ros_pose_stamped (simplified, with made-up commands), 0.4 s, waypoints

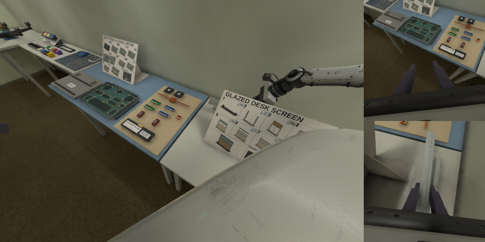R 411 -562 105, 40 29 -87, 58 -81 -1, 27. L 492 285 359, 61 -24 -75, -37 -93 0, 50. Base. Head -28 50. Camera 138 -36 583, 57 -30 -77, -47 -88 0
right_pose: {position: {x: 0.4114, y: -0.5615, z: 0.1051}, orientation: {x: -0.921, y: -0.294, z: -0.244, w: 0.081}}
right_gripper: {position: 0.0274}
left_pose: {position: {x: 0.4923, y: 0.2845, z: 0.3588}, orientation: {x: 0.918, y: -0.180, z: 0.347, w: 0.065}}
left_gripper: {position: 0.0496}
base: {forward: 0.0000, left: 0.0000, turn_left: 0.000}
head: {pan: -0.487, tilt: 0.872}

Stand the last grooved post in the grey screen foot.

right_pose: {position: {x: 0.4118, y: -0.5617, z: 0.1055}, orientation: {x: -0.920, y: -0.294, z: -0.245, w: 0.080}}
right_gripper: {position: 0.0000}
left_pose: {position: {x: 0.4922, y: 0.2846, z: 0.3589}, orientation: {x: 0.918, y: -0.179, z: 0.347, w: 0.065}}
base: {forward: 0.0000, left: 0.0000, turn_left: -0.004}
